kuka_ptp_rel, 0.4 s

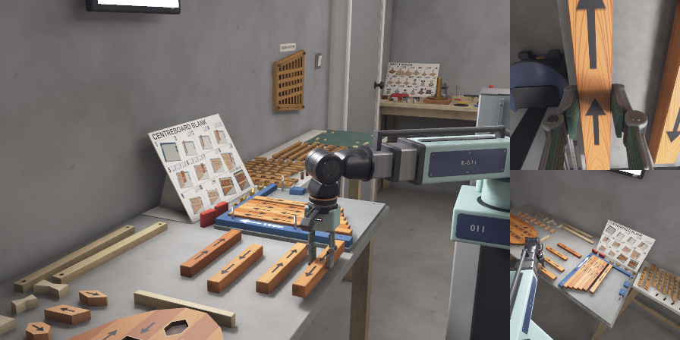R joints 47 91 37 35 0 -91 -46, 410 -391 908, 0 0 -100, -2 -100 0, 29. Torso joints 634. Base. Camera 1554 -31 1440, -88 -41 -26, -42 91 0

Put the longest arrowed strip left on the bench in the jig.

PTP_REL {A1 9.43, A2 5.41, A3 -7.0, A4 -6.9, A5 0.10, A6 -5.31, A7 6.36}
GRIP(18.5)
